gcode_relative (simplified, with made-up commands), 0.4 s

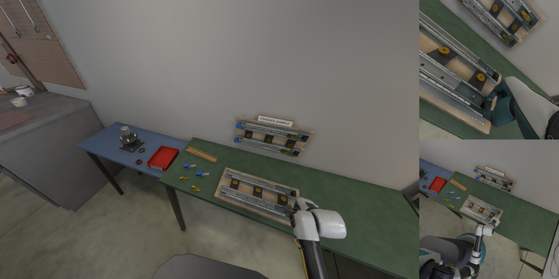R 413 -307 37, 2 -1 -100, 98 -18 2, 6, tips 15 31 124, 16 59 125, 7 45 63, -10 43 56, -22 42 50. Base. Camera 68 16 698, 76 16 -64, 20 -98 0

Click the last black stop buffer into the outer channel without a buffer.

G91 G1 X0.0 Y0.0 Z4.1 A0.0 B0.0 C0.0 S0.0
